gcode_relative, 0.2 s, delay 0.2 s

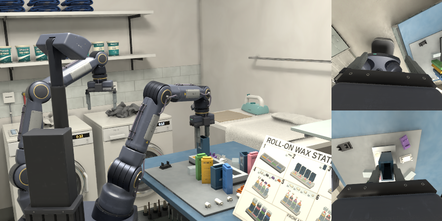R 401 -519 132, -1 -1 -100, 50 -87 0, 35. L 373 -55 311, 0 0 -100, 0 -100 0, 110. Base. Camera -1294 -471 622, 98 7 -20, 6 -100 -4

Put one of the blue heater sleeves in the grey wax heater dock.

T1 G91 G1 X-0.9 Y-0.2 Z-3.7 A0.0 B0.0 C0.0 S30.7
